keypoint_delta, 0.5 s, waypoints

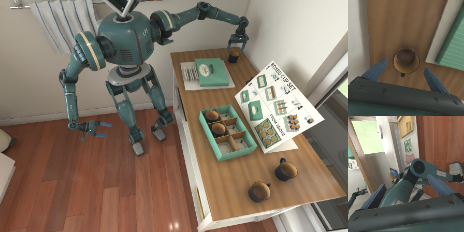R -460 1008 671, 86 50 12, -48 86 -14, 110. L 472 747 1240, 0 100 -1, -100 0 -9, 99. Base. Camera 1616, 0 78 62, 100 0 0

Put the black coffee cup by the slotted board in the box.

R500500500500500501500500500 L500529501508499500494499501 B501500500
